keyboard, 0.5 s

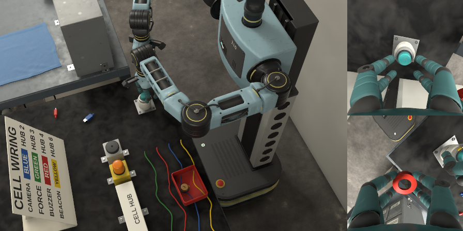R -140 1312 1075, 0 100 0, -35 0 -94, 29, tips 19 -23 131, 19 22 130, -19 22 130, -19 -24 131. L -127 1342 938, 0 100 0, -49 0 87, 41, tips 19 28 131, 19 -29 132, -19 -27 131, -19 27 131. Base. Camera 2344, -2 85 53, 100 2 0

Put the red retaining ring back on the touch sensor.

R> x15 thumb -1 0 -1 index 1 -1 0 middle 1 -1 0 ring 1 0 0 L> d16 r47 s45 x1
